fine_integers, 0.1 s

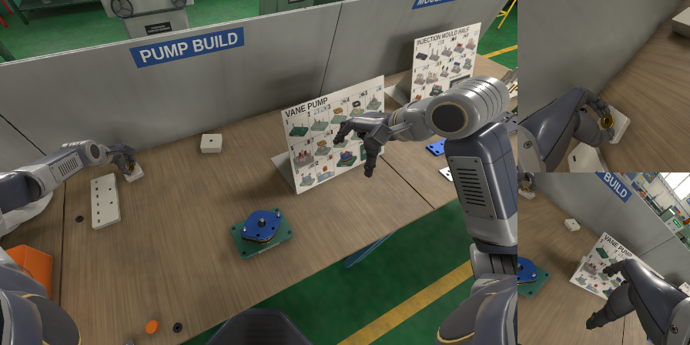R 463 -220 301, 0 0 -100, 92 39 0, 95, tips 15 -8 124, 23 102 125, 6 102 125, -10 40 66, -21 39 59. L 631 474 40, 1 0 -100, -99 -17 -1, 28, tips 15 -22 125, 24 -65 126, 6 -66 125, -10 -40 66, -21 -39 59. Base. Head 0 53. Camera 108 1 706, 60 0 -80, 0 -100 0
46287,-21975,30125,-17299,-26183,21,9542,1486,-819,12419,2326,10221,12550,629,10225,12543,-997,4007,6600,-2143,3886,5946,63134,47432,4000,-24006,20239,-125,2790,1501,-2227,12466,2371,-6460,12580,592,-6574,12509,-1030,-4028,6606,-2122,-3897,5935,0,0,0,-6,9258

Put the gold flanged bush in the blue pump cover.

46279,-21973,30128,-17299,-26184,23,9539,1472,-831,12456,2328,10162,12551,623,10200,12537,-1002,3997,6600,-2128,3891,5968,63113,47439,3982,-24008,20241,-119,968,1658,-4506,11865,2270,-5677,12327,592,-5557,12164,-1030,-4028,6356,-2122,-3897,5735,-3,4,0,-2,9256
